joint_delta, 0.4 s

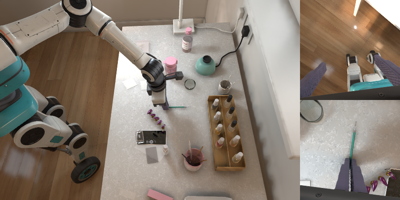R joints 84 -8 120 83 98 51 -35, 460 -489 754, 11 -11 -99, -71 -71 0, 5. L joints 108 37 -76 121 116 -103 88, 321 125 1112, 0 0 -100, 0 -100 0, 128. Torso joints 386. Camera 149 -819 1602, 29 41 -87, 73 -68 -8

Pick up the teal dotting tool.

R561518537516430487503495
